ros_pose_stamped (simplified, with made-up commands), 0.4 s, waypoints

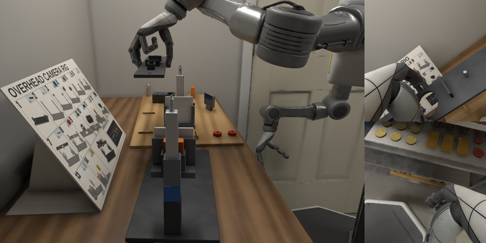R 300 -20 556, -62 1 -78, 73 36 -58, 104, tips 9 -10 133, 25 112 135, 7 113 135, -11 113 131. L 549 537 1059, 1 0 -100, -82 -57 -1, 67, tips 12 -8 134, 26 -91 135, 7 -91 135, -11 -46 60. Base. Camera 7 1220 1177, 51 -79 -33, -84 -54 0
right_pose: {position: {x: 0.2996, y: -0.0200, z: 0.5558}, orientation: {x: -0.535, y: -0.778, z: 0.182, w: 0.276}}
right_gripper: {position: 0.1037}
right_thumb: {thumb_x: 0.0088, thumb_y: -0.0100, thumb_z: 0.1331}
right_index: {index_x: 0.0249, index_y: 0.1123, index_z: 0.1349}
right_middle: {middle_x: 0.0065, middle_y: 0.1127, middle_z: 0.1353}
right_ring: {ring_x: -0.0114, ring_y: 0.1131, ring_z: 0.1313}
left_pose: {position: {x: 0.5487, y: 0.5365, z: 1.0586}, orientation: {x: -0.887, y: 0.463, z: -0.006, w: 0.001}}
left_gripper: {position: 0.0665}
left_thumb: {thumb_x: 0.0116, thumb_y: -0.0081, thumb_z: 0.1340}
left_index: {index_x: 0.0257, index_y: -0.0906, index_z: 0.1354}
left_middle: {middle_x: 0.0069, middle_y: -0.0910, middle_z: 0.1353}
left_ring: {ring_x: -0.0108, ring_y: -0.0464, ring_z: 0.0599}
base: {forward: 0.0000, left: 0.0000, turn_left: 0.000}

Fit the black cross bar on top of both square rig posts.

right_pose: {position: {x: 0.2995, y: -0.0201, z: 0.5558}, orientation: {x: -0.535, y: -0.778, z: 0.182, w: 0.276}}
right_thumb: {thumb_x: 0.0088, thumb_y: -0.0099, thumb_z: 0.1331}
right_index: {index_x: 0.0249, index_y: 0.1122, index_z: 0.1349}
right_ring: {ring_x: -0.0114, ring_y: 0.1130, ring_z: 0.1314}
left_pose: {position: {x: 0.4294, y: 0.6436, z: 1.1002}, orientation: {x: -0.881, y: 0.473, z: -0.004, w: 0.000}}
left_gripper: {position: 0.0516}
left_thumb: {thumb_x: 0.0136, thumb_y: -0.0332, thumb_z: 0.1309}
left_index: {index_x: 0.0246, index_y: -0.0781, index_z: 0.1343}
left_middle: {middle_x: 0.0064, middle_y: -0.0795, middle_z: 0.1332}
left_ring: {ring_x: -0.0108, ring_y: -0.0464, ring_z: 0.0598}
